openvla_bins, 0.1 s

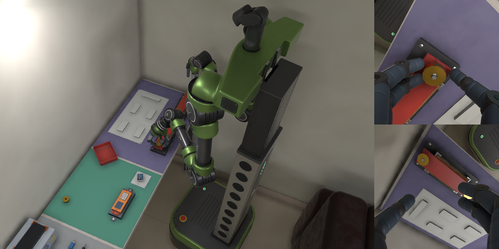R 19 -258 2100, -17 59 79, 33 79 -52, 58, tips 0 -39 145, 12 37 146, -12 37 146. L -154 105 1968, -7 64 76, -99 7 -15, 34, tips 0 27 145, 12 -25 147, -12 -24 146. Base. Camera 2445, 7 -65 -76

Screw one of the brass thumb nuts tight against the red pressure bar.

128 128 128 128 128 128 118 128 128 128 128 128 128 128 128 128 128 128 128 128 128 128 70 128 128 128 128 128 128 128 126 129 128 128 128
